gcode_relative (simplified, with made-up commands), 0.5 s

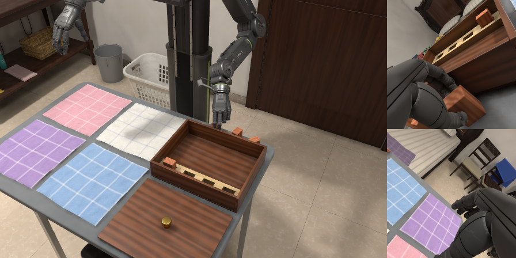R 532 -44 333, 0 0 -100, 100 0 0, 81, tips 13 -10 103, 18 89 104, 3 90 105, -11 90 102, -24 88 86. L 365 387 46, 25 13 -96, -86 -43 -28, 28, tips 12 -19 104, 20 -60 105, 5 -60 105, -8 -33 55, -18 -33 50. Base. Camera 1212 767 848, -65 -37 -66, -49 87 0

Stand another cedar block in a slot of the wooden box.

T2 G91 G1 X0.0 Y0.0 Z0.0 A0.0 B0.0 C0.0 S19.1
T2 M100 (thumb) -0.2 -3.2 0.0
T2 M100 (index) 0.0 3.0 0.0
T2 M100 (middle) 0.0 6.7 0.7
